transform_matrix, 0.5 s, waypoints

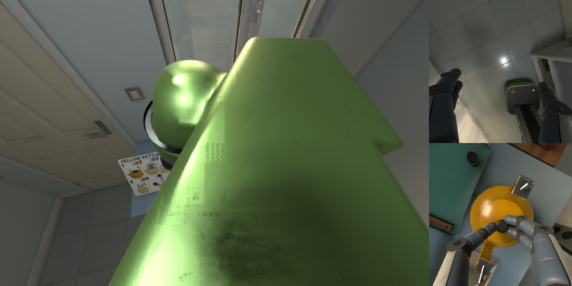R 59 -523 154, -16 -17 -97, -76 66 2, 13, tips 0 -14 144, 12 15 145, -12 16 146. L 624 266 207, 10 -2 -99, -18 -98 0, 126, tips 0 75 145, 12 -74 147, -12 -74 147. Base. Head -85 57. Camera 39 -70 1030, 5 -55 -83, -100 -9 0
right matrix: -0.634 -0.755 -0.165 0.059 -0.737 0.655 -0.166 -0.523 0.233 0.016 -0.972 0.154; gripper: 0.013; thumb: 0.000 -0.014 0.144; index: 0.012 0.015 0.145; middle: -0.012 0.016 0.146
left matrix: 0.977 -0.184 0.104 0.624 -0.182 -0.983 -0.020 0.266 0.106 0.001 -0.994 0.207; gripper: 0.126; thumb: 0.000 0.075 0.145; index: 0.012 -0.074 0.147; middle: -0.012 -0.074 0.147
base: 0.000 0.000 0.000
head: -1.483 0.987

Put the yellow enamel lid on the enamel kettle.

right matrix: -0.634 -0.756 -0.165 0.059 -0.737 0.655 -0.166 -0.523 0.233 0.016 -0.972 0.142; gripper: 0.000; thumb: 0.000 -0.007 0.141; index: 0.012 0.009 0.143; middle: -0.012 0.008 0.144
left matrix: 0.978 -0.183 0.104 0.624 -0.182 -0.983 -0.020 0.266 0.106 0.001 -0.994 0.208
